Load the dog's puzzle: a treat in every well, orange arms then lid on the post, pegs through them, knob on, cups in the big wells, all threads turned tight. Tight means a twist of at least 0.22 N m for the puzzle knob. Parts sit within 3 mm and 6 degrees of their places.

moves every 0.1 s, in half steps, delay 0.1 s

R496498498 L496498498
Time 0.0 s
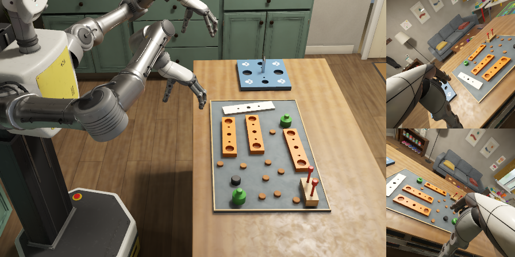C539 R492686524500600500598500480104t509490633i525612635m507613635r489613631e445640445 L505677628500600500402500521104t509510633i525388635m506387635r489387631e432676690

B504498496
B513493487
B525486474
B535479463
R506504488 B544474454
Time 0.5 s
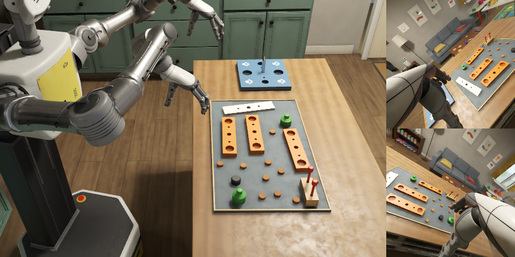C539 R497686509500600499596500473104t509490633i525612635m507613635r489613631e445640432 L516677612500600499404500527104t509510633i525388635m506387635r489387631e449676678

B548471449
B549471448
B545473453
B538478460
B527484470
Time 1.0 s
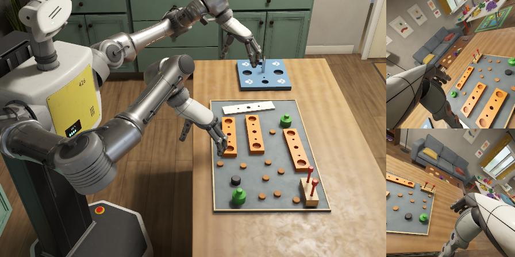C539 R508687466500600500591500458104t509490633i525612635m507613635r489613631e443640400 L544678564499600500410499543104t509510633i525388635m507387635r489387631e486676642

B515491483
hold
hold
hold
hold
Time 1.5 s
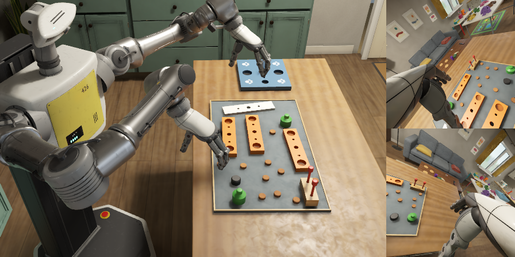C539 R508686460500600500589500455104t509490633i525612635m507613635r489613631e442640395 L546677557500600500411500545104t509510633i525388635m506387635r489387631e492676635

hold
hold
hold
hold
hold
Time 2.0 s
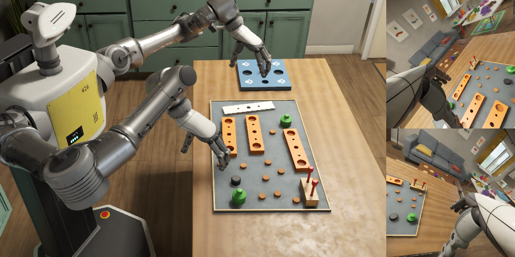C539 R508686459500600500589500455104t509490633i525612635m507613635r489613631e442640394 L547677556500600500411500545104t509510633i525388635m506387635r489387631e492676635

hold
hold
R496508498e501512502 L496508498e503512498
R497524500e503528500 L496524501e502526499
R497540500e503542500 L497540500e502542499
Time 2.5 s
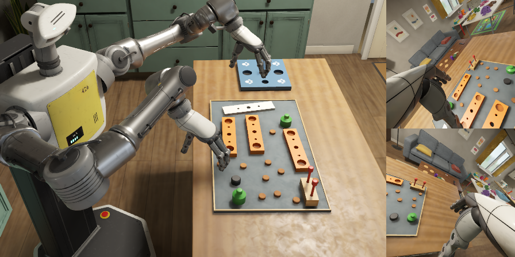C539 R508689459500600500589500455104t509490633i525612635m507613635r489613631e442642394 L547680556500600500411500545104t509510633i525388635m507387635r489387631e492678635

R497552500e503550500 L497550500e500550500
R497552500e503552500 L497552500e502552499
R497546500e503550500 L497546500e502548499
R496542498e503546500 L497540500e503544498
R496540498e500542500 L496538501e503542498
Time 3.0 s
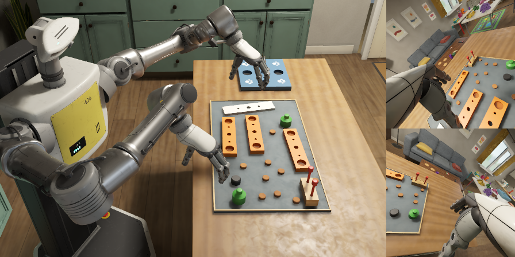C539 R508701459500600500589500455104t509490633i525612635m507613635r489613631e442654394 L547693556500600500411500545104t509510633i525388635m506387635r489387631e492690635

R497540500e501544502 L496538501e503542498
R497538500e501546502 L497538500e503544498
R497530500e501542502 L497530500e507538495
hold
L496500498
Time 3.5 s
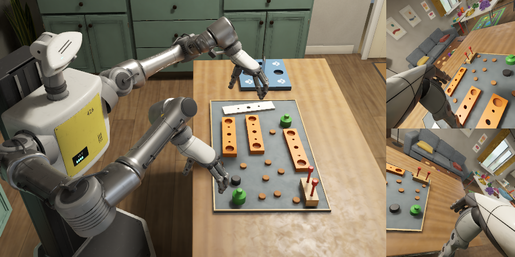C539 R508710459500600500589500455104t509490633i525612635m507613635r489613631e442664395 L547701556499600500411500545104t509510633i525388635m506387635r489387631e492699635

hold
hold
hold
hold
Li499500500m500505500r500501500
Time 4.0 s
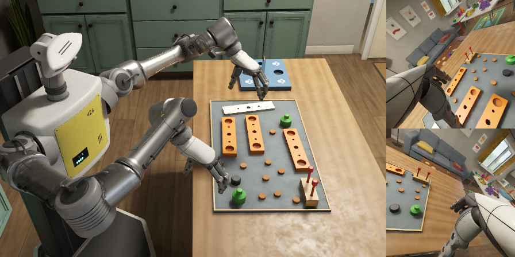C539 R508710459500600500589500455104t509490633i525612635m507613635r489613631e442663395 L547701556500600500411500545104t509510633i525388635m507387635r489387631e493699635

Li496500500m499530495r499519501
Li493500500m499557473r499551488
Li493500500m500556454r500567456
Lm501534452r501549446
Lm500511471r502520457
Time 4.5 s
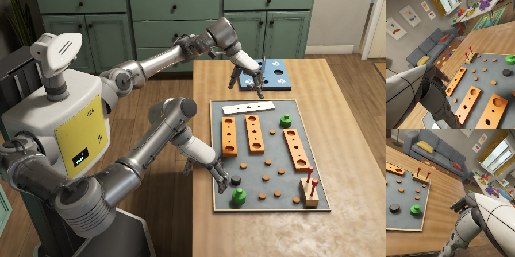C539 R508710459500600500589500455104t509490633i525612635m507613635r489613631e442663395 L547701556500600500411500545074t509510633i517388634m506451592r488455593e493699635

Lm501502489
Lm500500497r501501493
Lr500499495
L496498498m500500499
L495502489502506499500
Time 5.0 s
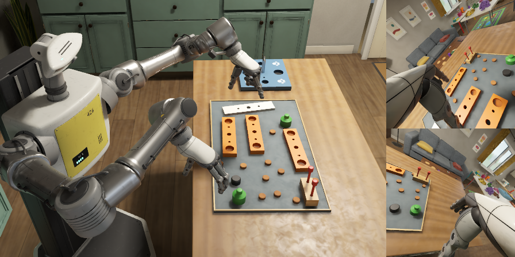C539 R508710459500600500589500455104t509490633i525612635m507613635r489613631e442663395 L547701556500600500411500545074t509510633i517388634m506453581r489457572e493699635

L490508473503518500500e510494490
L486516453506532501500e512480489
L479522436508542501500e517474486
Re503504500 L470530423508552501500e519468482
L461538418507560503500e518466480
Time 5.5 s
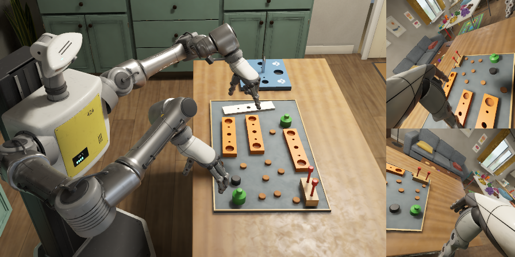C539 R508710459500600500589500455104t509490633i525612635m507613635r489613631e442664395 L542707542500600507431495573074t509510633i517388634m506453581r489457572e496694632

L454542419505564504500e516460481
L451544425501564504500e513454481
L449544433498562504500e508452487
L450542445495556503500e505452487
L455540454492550506500e503460490
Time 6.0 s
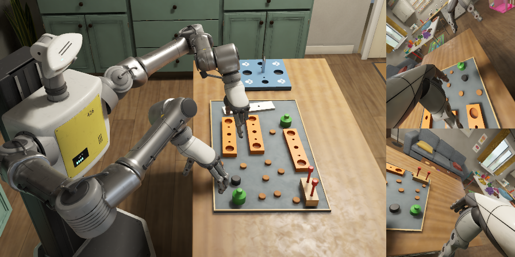C539 R508710459500600500589500455104t509490633i525612635m507613635r489613631e442664395 L532717526501600509474491596074t509510633i517388634m506453581r489457572e499682628

L460534465489542505500e498460494
L466530473488534504500e498468494
L473522483490524503500e497470495
L479516488491518501500e498480497
L485508493493510500500e497488500
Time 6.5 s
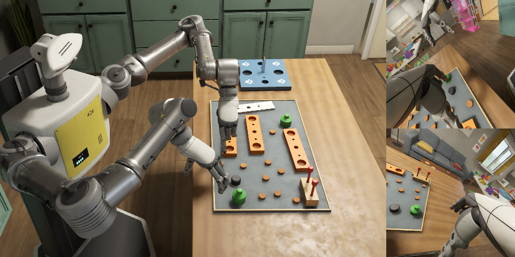C539 R508710459500600500589500455104t509490633i525612635m507613635r489613631e442664395 L525725519500600502501498600074t509510633i517388634m506453581r489457571e498674626

L490504497e500496497
L496500498500502500500
hold
hold
L497498500
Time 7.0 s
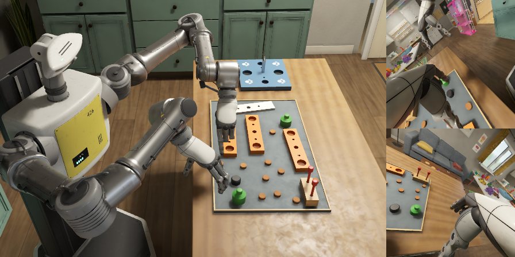C539 R508710459500600500589500455104t509490633i525612635m507613635r489613631e442664395 L524725519500600500504500600074t509510633i517388634m506453581r489457572e498673626

hold
hold
L494496499
hold
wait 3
R472500481500502500500 L497478500t501495501i500508502
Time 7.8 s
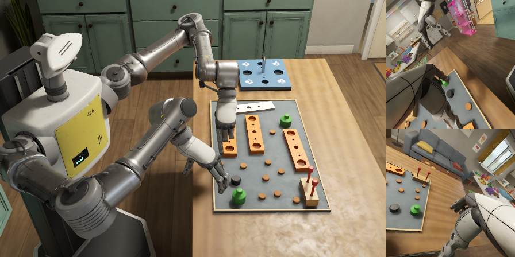C539 R508710459500600500589500455104t509490633i525612635m507613635r489613631e442664395 L524725519500600500503500600074t509510633i517388634m506453581r489457571e498673626

R444500459500506500500 L497468500497500500500t501492501i499512502
R419498442500508500500 L496506498t502489501i500514501
R410498436500508500500 L496564498497500500500t502489500i500511500
R406498437500508500500 L497600500496500501500t502491500i500509500
R401500441500510503500 L498604501t502491500i500509500
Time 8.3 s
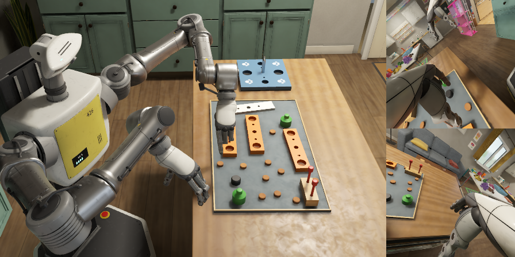C539 R490710446501600500586499450104t509490633i525612635m507613635r489613631e426663382 L524733519500600498503502600050t511495634i516405636m506453581r489457571e498676627

R394498445500510503500 L497588502497500500500t502491500i500510500
R392498449500510503500 L496568501t502490500i500510500
R390498456500510503500 L497538500t502490500i500504500
R388500464500510503500 L497514500t502492500i500505500
R386498471500510503500 Lt500498500i500506499m500500499
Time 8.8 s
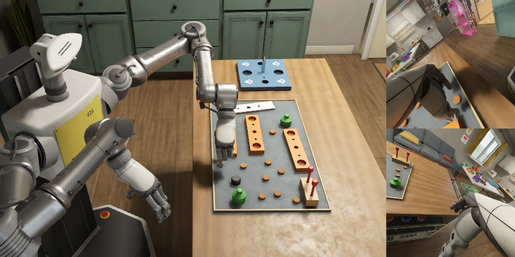C539 R463710434501600500582499442104t509490633i525612635m507613635r489613631e403662371 L524748519500600497503503600031t513482634i516417636m506453580r489457571e499683627

R388498477500508503500 L497498500t500488498i501519496m500500497r500499497
R401500482500508503500 Lt500502500i500501500m501500500r500499500
R422500487 Lt500499500m500500501
R455500493500504503500 Lr500500502
hold
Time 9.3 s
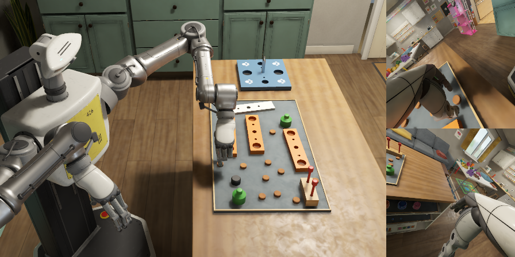C539 R442710429501600500578499438104t509490633i525612635m507613635r489613631e382659368 L523748519500600497503503600026t514479634i517421636m507453580r489456571e499683627

hold
R498498501501500502500
hold
hold
hold
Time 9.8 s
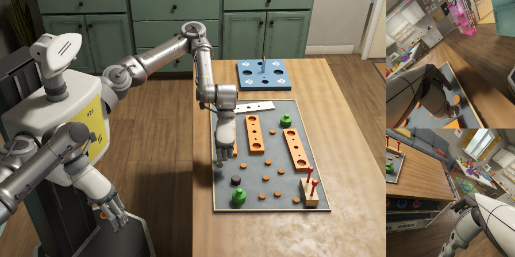C539 R442710429500600500578500437104t509490633i525612635m507613635r489613631e382659368 L523748519500600497503503600026t514479634i517420636m507453580r489456572e499683627

hold
hold
R496498501 L500498500
hold
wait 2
L497512500t501496500i500504500
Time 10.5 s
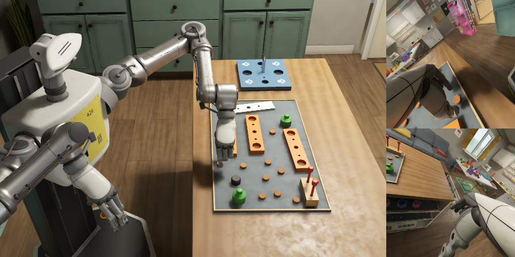C539 R442710429500600500578500437104t509490633i525612635m507613635r489613631e382659368 L524748519500600497503503600026t514479634i517420636m507453580r489456572e499683627

L496524501t501493500i499508500e503506500
L496526501498500501500t502490500i500511500
L497516500t502489501i500511500
L497508500t501491500i500506499
Lt500497500i500505500
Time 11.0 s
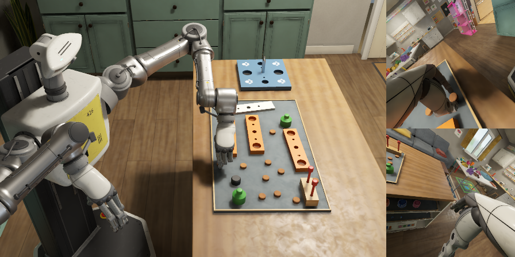C539 R442710429500600500578500437104t509490633i525612635m507613635r489613631e382659368 L523752519500600496503504600011t515469635i516431636m507453580r489456572e500684627

Lt500498499i501505499
L500500503t500494498i501509498m500500498r500500498
L505476514500504500500t501489497i502513496m500500496r500500497
L514452529499508498500t501489497r500500497
L531444557499516498500t501487496i502513496m500500497r500500497
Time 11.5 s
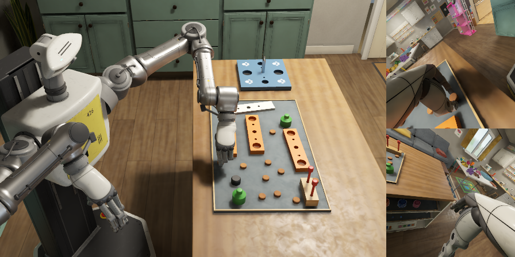C539 R442710429500600500578500437104t509490633i525612635m507613635r489613631e382659368 L525748521500600496506504600009t515468634i517434636m507453577r489456569e498681628

L542460578500522500500t501487496m500500497r500500497
L538488574501522502500t501488497m500500497r500500497
L527512552501516502500t501488497m500500497r500500497
L514516527t501488497m500500497r500499497
Lt501488497m500500497r500499497
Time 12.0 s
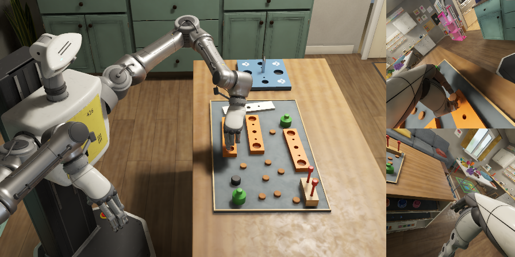C539 R442710430500600500578500437104t509490633i525612635m507613635r489613631e382659368 L533746536499600496520504598009t515468634i517434636m507452573r489456564e493678632

R497498500 Lt501488497m500500497r500499497
Lt501488497m500500497r500499497
Lt500491498i501509498r500499499
L499502498t500497499i500503499m500500501r500500501
L499504496502502499500t500501500i500499500
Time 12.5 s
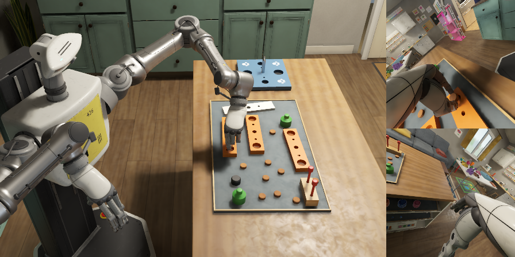C539 R442710429500600500578500437104t509490633i525612635m507613635r489613631e382659368 L533746536499600496520504598010t515468634i517433636m507452569r489454561e494678632

hold
L499500498t500501500i500499500
hold
Lt500503500i500497500
Lt499506500i500492500m500500502r500501503
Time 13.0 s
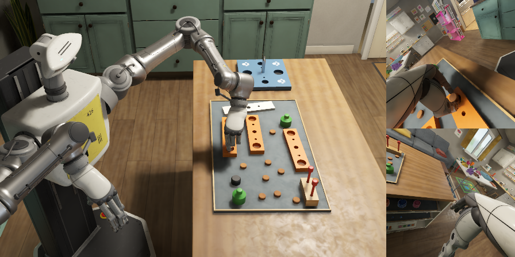C539 R442710429500600500578500437104t509490633i525612635m507613635r489613631e382659368 L533747535499600497521503598013t515471634i517431636m507452571r489455563e494679632

L498494501t499509500i500489500m500502504r500501505
L501476494t499508500i500490500m500502505r500501506
L507460485500502500500t499504500m500501504r500501505
L521466460500510500500t500501500m500499505r500501504
L533484437500516500500e560528440
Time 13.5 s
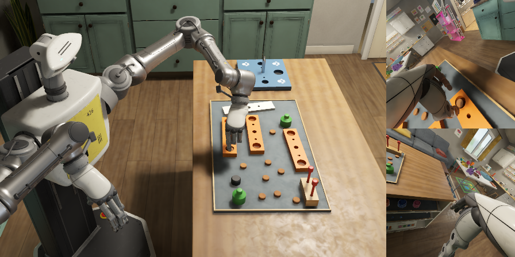C539 R441709430500600500578500437104t509490633i525612635m507613635r489613631e382659368 L535741532499600497524503597027t514480634i517419636m507454577r489457570e497679629

L540506422500520500500e570534423
L540518425500518500500
L529530445499514498500m500500501
L516534467499508498500
L505524487500504497500
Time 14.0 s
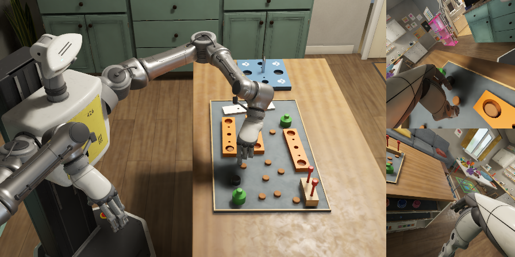C539 R442710429500600500578500437104t509490633i525612635m507613635r489613631e382659368 L544747516498600497537504593027t514479634i517419636m507453580r489457571e510688613

hold
hold
hold
L496478508t501496500i500505499
L491458519t501493500i499509499
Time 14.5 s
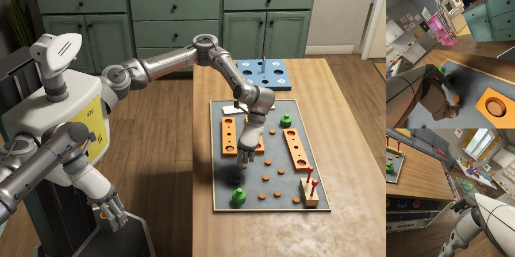C539 R442710429500600500578500437104t509490633i525612635m507613635r489613631e382659368 L544747516499600497537503593026t514479634i517420636m507453580r489457571e511688613

L476456542502500499500t502490500i500511500
L464470563t502489500i500511500
L458486575503500500500t502490500i501511500
L459500574503500500500t501491500i500506500
L470516554t500497500i500505500
